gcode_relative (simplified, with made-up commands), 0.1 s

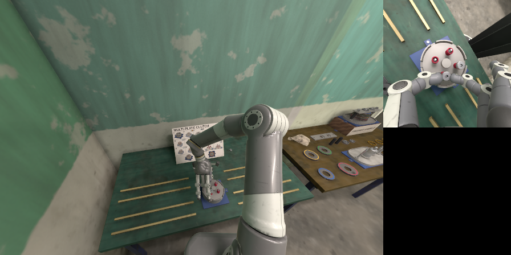R 439 63 96, -36 -32 -88, -90 38 23, 14, tips 0 -22 158, 30 103 172, 0 16 161, -30 104 172. Base. Camera 26 159 864, 78 2 -63, 3 -100 0

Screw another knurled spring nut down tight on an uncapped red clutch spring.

G91 G1 X0.0 Y0.0 Z0.0 A-0.2 B0.0 C-3.9 S0.2
